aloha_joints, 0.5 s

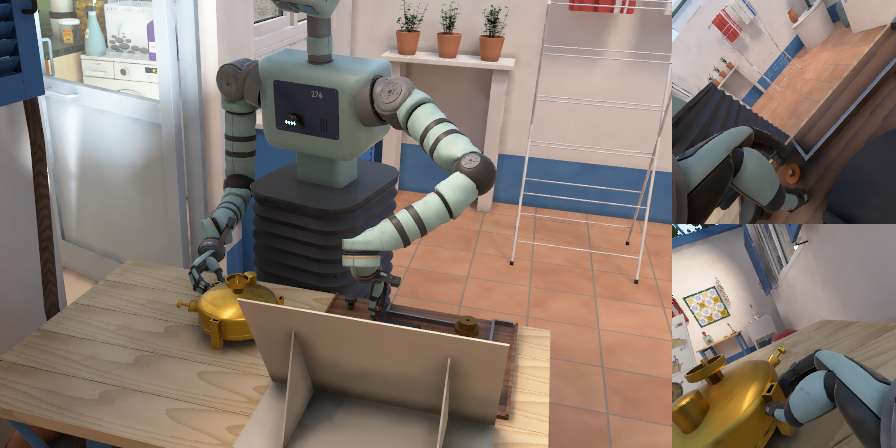R joints 3 2 -24 96 15 -23 74, 470 -5 54, 37 86 -36, 92 -40 0, 14, tips 13 25 105, 17 51 105, 4 52 105. L joints 48 67 -72 98 133 -105 -100, 311 322 27, 0 0 -100, 99 17 0, 40, tips 13 -13 104, 20 -66 105, 6 -65 105. Torso joints 269. Base. Camera 1545 878 805, -81 -44 -39, -48 87 3
[0.831, 1.169, -1.255, 1.716, 2.314, -1.829, -1.753, 0.49, 0.013, -0.013, 0.104, 0.020, -0.066, 0.105, 0.006, -0.065, 0.105, 0.052, 0.043, -0.414, 1.679, 0.266, -0.397, 1.288, 0.17, 0.013, 0.025, 0.105, 0.017, 0.051, 0.105, 0.004, 0.052, 0.105, 0.269, 0.000, 0.000, 0.000]

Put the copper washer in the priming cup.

[0.831, 1.170, -1.255, 1.717, 2.313, -1.828, -1.754, 0.30, 0.013, -0.020, 0.105, 0.020, -0.057, 0.105, 0.006, -0.056, 0.105, 0.053, 0.042, -0.415, 1.678, 0.266, -0.397, 1.288, 0.00, 0.015, 0.047, 0.097, 0.017, 0.038, 0.100, 0.003, 0.045, 0.103, 0.269, 0.000, 0.000, 0.000]
